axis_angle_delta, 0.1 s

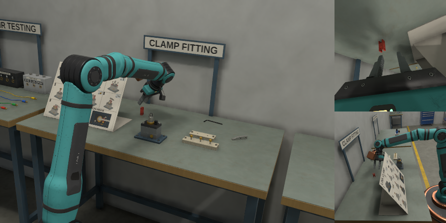R 772 38 950, 15 58 -80, -97 24 0, 37. Camera -683 -714 1482, 87 36 -34, 40 -91 5

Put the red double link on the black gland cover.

position: 1.9 1.2 -1.2; rotation: -0.03 0.02 1.00 12.5
